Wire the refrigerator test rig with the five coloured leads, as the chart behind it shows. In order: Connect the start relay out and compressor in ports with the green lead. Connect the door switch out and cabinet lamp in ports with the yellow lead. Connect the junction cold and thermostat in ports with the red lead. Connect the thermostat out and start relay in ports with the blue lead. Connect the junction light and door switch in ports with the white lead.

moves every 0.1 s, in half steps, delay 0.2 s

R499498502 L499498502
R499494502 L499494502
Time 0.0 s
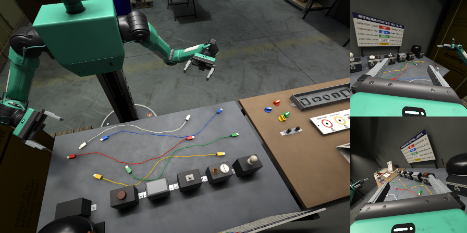C555 R382635327592507462462532413110e272678402 L524634408456506411410496544110e492681512

R499480502e500482500 L499480502e500482500
R499462502e500464500 L499462502e500464500
R498450503e501454498 L498450503e503454499
R498450503e501456496 L498448503e506456499
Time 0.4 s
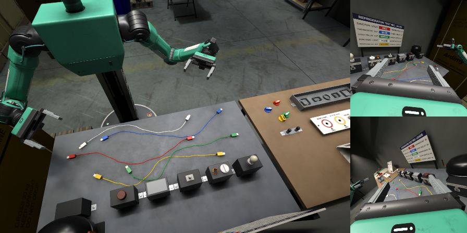C555 R382631327592507462462532413110e272674401 L524630408456506411410496544110e493677511

R499450502e501458496 L499450502e506456499
R499456502e501458498 L500456500e502458501
R499462502e501460503 L499462502e497460501
R499474502e499466509 L498476503e490468500
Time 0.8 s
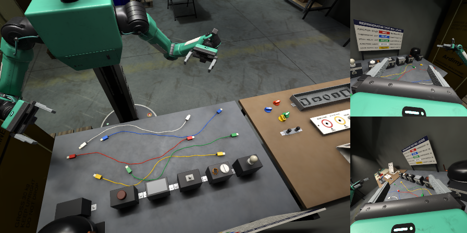C555 R382621327592508462462532414110e272665401 L524619408456506411410496544110e493668512

hold
L499498502
R499500502
hold
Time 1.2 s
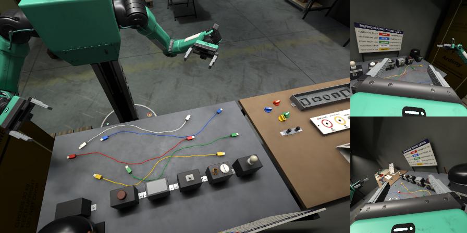C555 R382618327592507462462532414110e272661402 L524617408456506411410496544110e492664512

hold
B500503500
B501512499
B501526499
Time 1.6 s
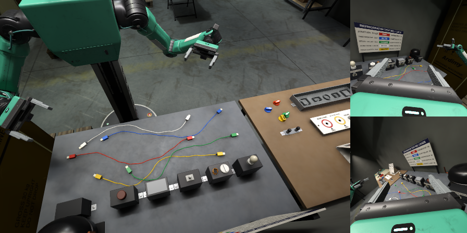C555 R382618327592507462462532413110e272661402 L524616408456506411410496544110e493664512

B502540498
B503551498
B503558497
B503561497
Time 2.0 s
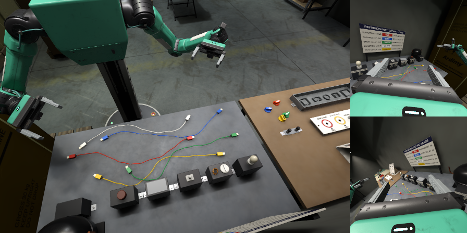C555 R397618331592507461461532414110e287661405 L539616410455506411411496545110e508664514

B503559497
B503554498
B502545498
B502534498
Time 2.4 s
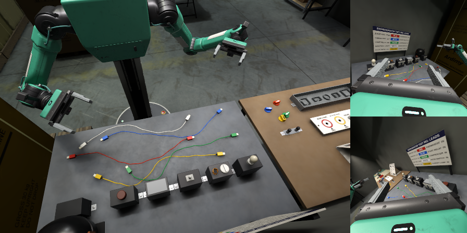C555 R421618336592508461460532414110e311661412 L564617415454506411411496546110e533663518

B501521499
hold
hold
hold
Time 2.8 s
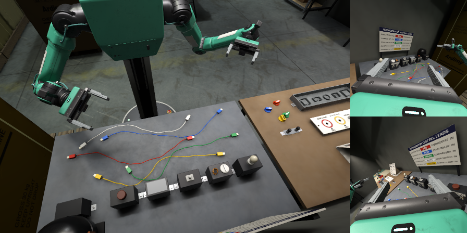C555 R431618338591508460460532414110e321661414 L574617416454506411411496546110e543663520

hold
hold
hold
hold
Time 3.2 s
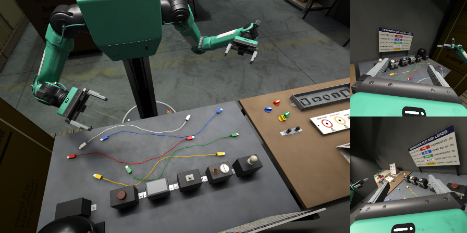C555 R430618338591507460460532414110e321661414 L573617416454506411411496546110e543664520

hold
E499500
E486496
E461488
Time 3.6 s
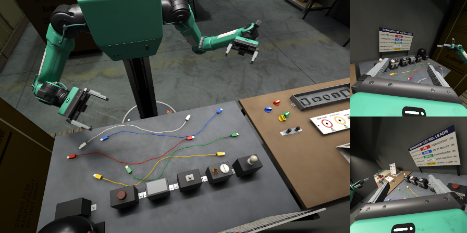C555 R430618338591507460460532414110e321661414 L573617416454506411411496546110e543664520

E435480
E425477
E438482
hold
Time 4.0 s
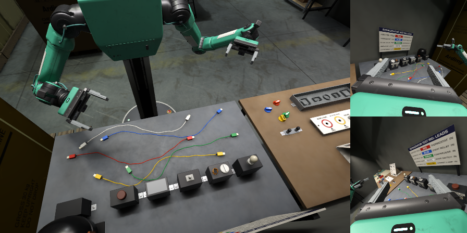C555 R430618338591508460460532414110e321661414 L573617416454506411411496546110e543664520

hold
hold
hold
hold
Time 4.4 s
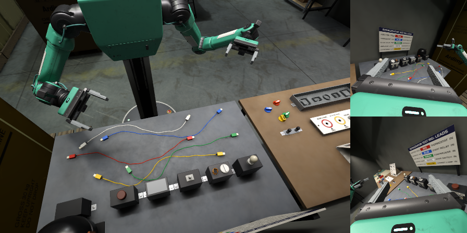C555 R430618338591508460460532414110e321661414 L573617416454506411411496546110e543664520

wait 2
R500498502
R503492503499498496500
R511482507498496491500e504500493
R518470511498494485500e501496486
R524456512495492478500e505496481
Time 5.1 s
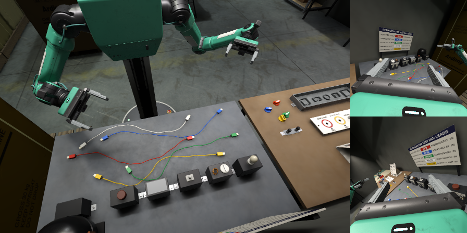C555 R431617338592505461462533414110e322661413 L573617416454506411411496546110e543663520

R530446514495490472500e508498475
R530438512496490466500e512496470
R527432507499492463500e513494466
R524428502502494459500e513492462
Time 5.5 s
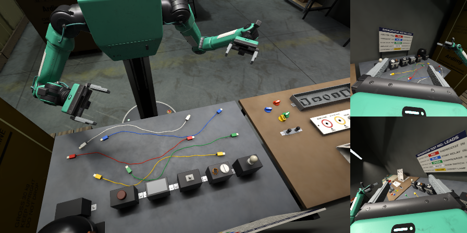C555 R436607340594488467473536411110e323660408 L573617416454506411411496546110e543664520

R520428495507498456500e516490459
R515436481511504457500e517490455
R513448466518510461500
R512466451525514465500e520484451
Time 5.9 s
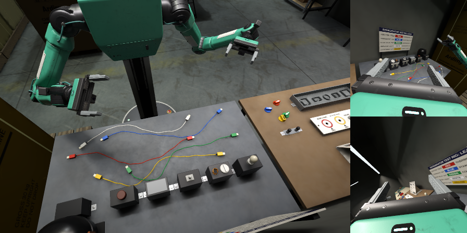C555 R442593339587461469488545411110e326658399 L573617416454506411411496546110e543664520

R512486441531520473500e526484453
R517514432539524483500e525480450
R522544427547526495500e519472447
R524572430549528508500e517468447
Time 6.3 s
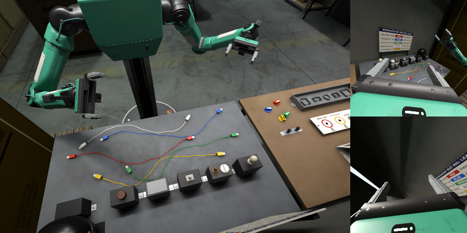C555 R445588327571451450490564424110e330654388 L573617416454506411411496546110e543664520

R524600438552528521500e517464449
R520620451553526534500e514462450
R514638468553524544500e516460452
R505648487553520554500
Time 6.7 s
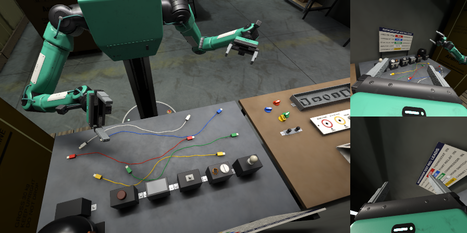C555 R450605313561480423471585455110e334647377 L573617416454506411411496546110e543664520

R493644504549516560500
R478640521548510563500e514458460
R465630535546506565500e512456462
R453612542542502564500e510460467
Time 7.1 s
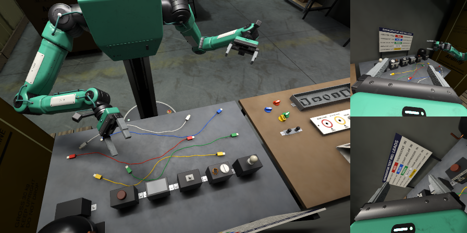C555 R450637310546533417433574493110e337639369 L573617416454506411411496546110e543664520

R446594544538500561500e511466472
R443576546534498556500e510468476
R446560544529496550500e509474480
R449542539527496542500e508478483
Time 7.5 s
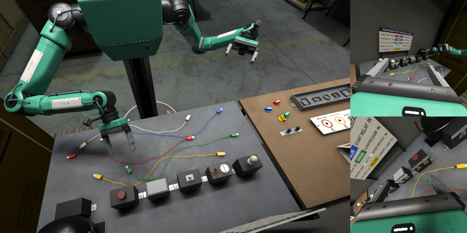C555 R440660319520572433407536511110e339631363 L573617416454506411411496546110e543663520

R457528533522496534500e506480485
R465518524517498525500e505484489
R478510515509498515500
R488504507504500507500
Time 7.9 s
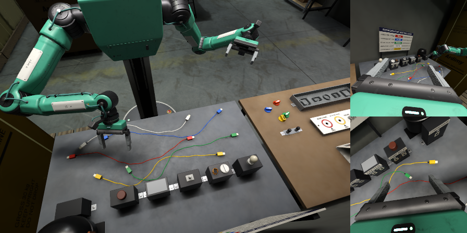C555 R431669327498585448401505512110e340627360 L573617416454506411411496546110e543664520

R495500503501500502500
hold
hold
hold
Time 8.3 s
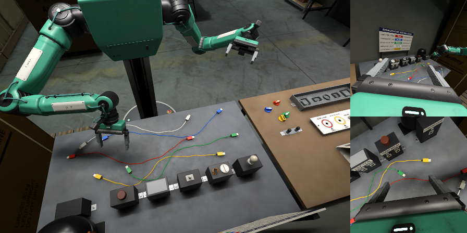C555 R429670328494587450401500511110e340626360 L573617416454506411411496546110e543664520

hold
R497498503
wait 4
L497502497499502498500
L494506490498504491500
L490510481498506485500
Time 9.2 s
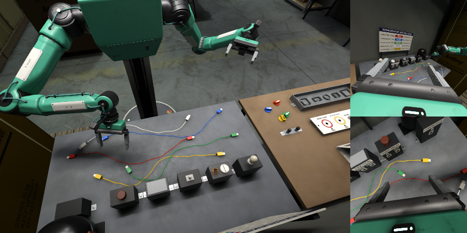C555 R428670328494587450401500511110e340626360 L573617416454506411411496546110e543664520

L486516474497508481500
L481520467494512476500
L477524459491514469500
L472528454490518465500e523508458
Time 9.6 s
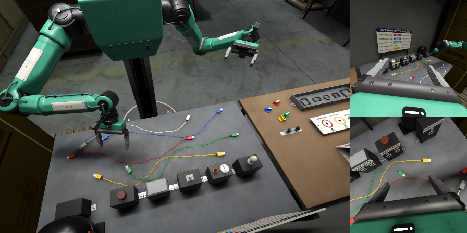C555 R428670328494587450401500511110e340626360 L571620411450510414414508550110e546664516

L467532449488522458500e526508453
L464534444487524453500e529506449
L462538439484528449500e534502447
L456540438481532444500e537500443
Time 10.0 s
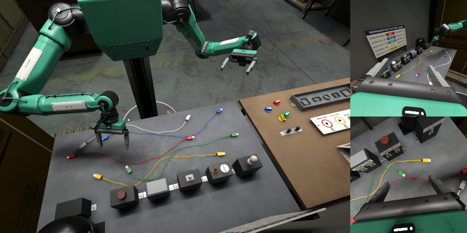C555 R428670328494587450401500511110e340626360 L565627400442518420428536560110e551666506

L454542437480536439500e538498439
L453544439479540435500e539494435
L453546441477546435500e539488433
L454548445474550432500e541484434
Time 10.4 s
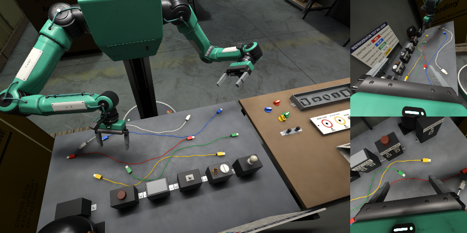C555 R428670328494587450401500511110e340626360 L556636386435534432467568566110e559666494

L459550451474554430500e541482434
L464550456475558428500e542476432
L471550460475562428500e539472433
L480550464476566430500e539468435
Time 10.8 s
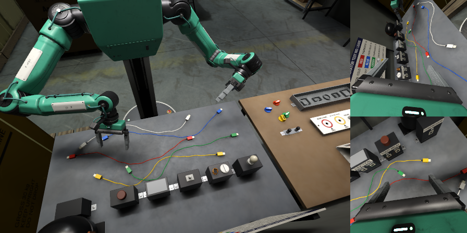C555 R428670328494587450401500511110e340626360 L547647374435557449530580551110e567662479

R500498502 L489550470480570431500e538464437
L499546477482572432500e537460441
L513544483486574433500e536458445
L522540487491574436500e533456450
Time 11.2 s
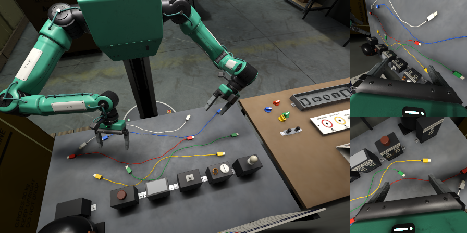C555 R428670328494587450401500511110e340626360 L543659366450580467583555509110e576654467

L532534489496574439500e530456454
L541528494500572442500
L548522497504570443500
L553516501509564449500
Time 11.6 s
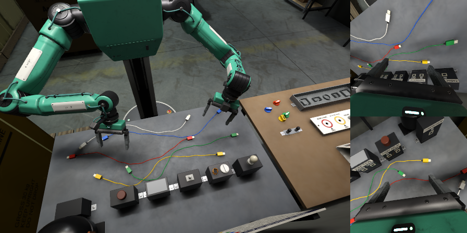C555 R428670328494587450401500511110e340626360 L549668363479596482589512457110e582645457

L557510502514560452500
L557504504517556455500e521458474
L558500506518552459500e520456478
L554496507519546464500e516464483
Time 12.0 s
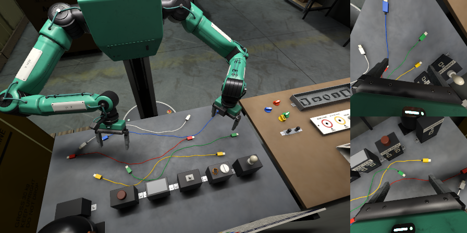C555 R429670328494587450401500511110e340626360 L561672363511599492559488420110e587636452

L551494509520540468500e512470484
L546492507519534472500e510474486
R498498501 L541490508518528476500e509476490
L535490509515522479500e506480491
